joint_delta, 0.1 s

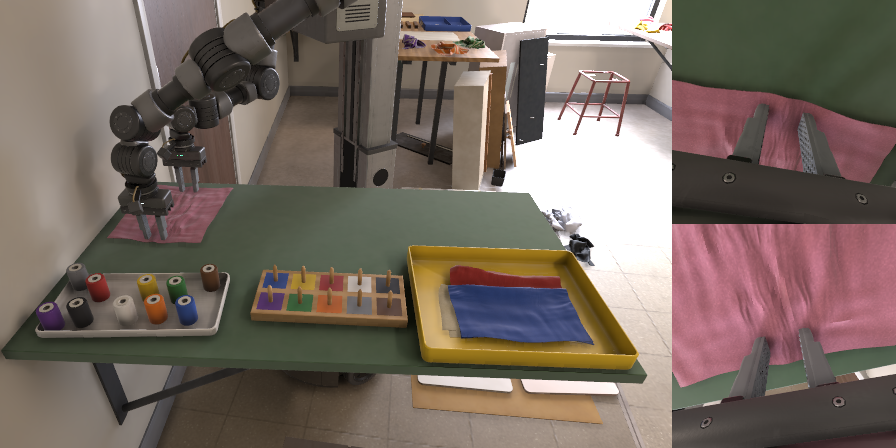R joints 10 -8 -24 79 13 -87 -43, 455 -64 14, 5 7 -100, 82 -57 0, 30. L joints 63 -9 -134 18 -48 25 12, 593 132 14, -2 -3 -100, 82 -57 0, 31. Torso joints 944. Base. Camera 683 1149 664, -43 -71 -55, -86 51 1

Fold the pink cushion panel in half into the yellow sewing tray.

R501499502494499505499503 L493491462483520533523499 B500500500
